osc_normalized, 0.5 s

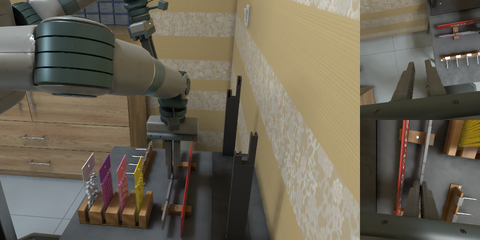R 591 -18 48, 0 0 -100, -100 -1 0, 5. L 498 253 259, 25 0 -97, 0 -100 0, 24. Base. Camera 683 -709 540, -10 90 -42, 99 11 1

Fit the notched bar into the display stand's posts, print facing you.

[0.162, -0.003, 0.724, 0.000, 0.000, 0.000, 0.99, 0.000, 0.000, 0.000, 0.000, 0.000, 0.000, 0.63, 0.000, 0.000, 0.000]
